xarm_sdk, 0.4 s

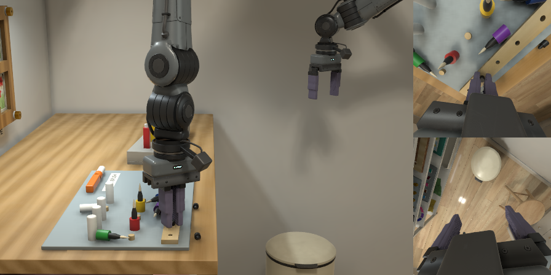R 80 -250 139, 0 0 -100, -17 -99 0, 94. L -77 601 30, 0 0 -100, -34 -94 0, 11. Base. Camera -761 1309 437, 63 -74 -25, -76 -65 0
right.set_servo_cartesian([80.3, -249.8, 139.5, -179.8, -0.1, -9.8])
right.set_gripper_position(850)
left.set_servo_cartesian([-77.4, 601.2, 29.9, -179.9, 0.1, -19.7])
left.set_gripper_position(102)
base.move(0.0, 0.0, 0.0)

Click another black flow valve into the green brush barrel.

right.set_servo_cartesian([80.3, -249.7, 139.5, -179.8, -0.1, -9.8])
left.set_servo_cartesian([-77.3, 601.2, 39.9, -179.8, 0.2, -19.7])
left.set_gripper_position(0)
